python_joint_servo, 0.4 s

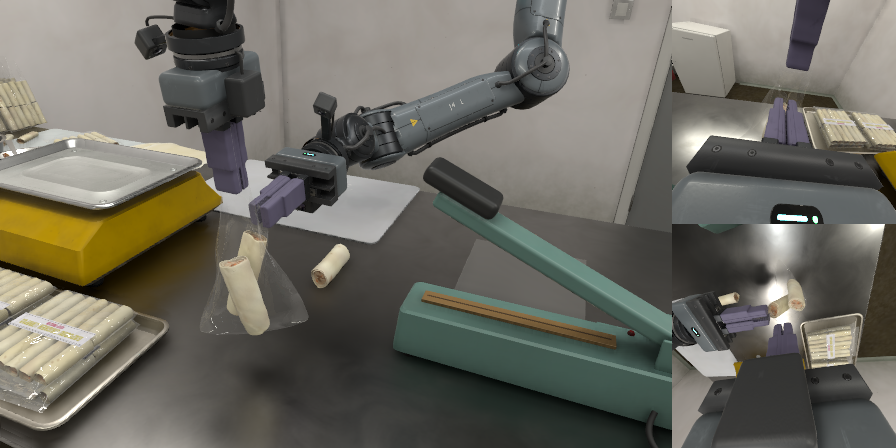R joints 98 25 -119 68 -72 23 69, 573 -233 240, -12 6 -99, 89 -44 -14, 2. L joints 30 -3 -84 69 43 -22 -148, 536 -204 185, 87 -47 -15, -47 -88 0, 6. Torso joints 619. Base. Camera 1082 -123 433, -90 0 -43, 0 100 1
right.servo_j([1.715, 0.445, -2.079, 1.195, -1.254, 0.407, 1.212])
right.gripper.move(0.002)
left.servo_j([0.530, -0.047, -1.470, 1.203, 0.746, -0.375, -2.590])
left.gripper.move(0.006)
torso.move(0.619)
base.move(0.000, 0.000, 0.000)

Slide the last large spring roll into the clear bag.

right.servo_j([1.716, 0.445, -2.078, 1.196, -1.254, 0.407, 1.212])
right.gripper.move(0.000)
left.servo_j([0.535, -0.040, -1.471, 1.234, 0.757, -0.387, -2.604])
left.gripper.move(0.002)
base.move(0.000, 0.000, 0.001)
